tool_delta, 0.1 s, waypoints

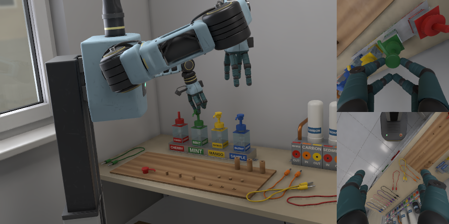R 195 225 1285, 0 100 0, -8 0 100, 112, tips 19 -66 131, 19 66 131, -19 66 131, -19 -66 131. L 111 464 1929, 25 97 8, -34 0 94, 26, tips 19 20 131, 19 -21 131, -19 -7 127, -19 7 127. Base. Camera 1482, -2 24 97, 100 8 0

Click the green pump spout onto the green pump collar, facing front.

R499500500500500500500 L496501507500525500486t500489497i500518495m500503499r500497499 B500500501
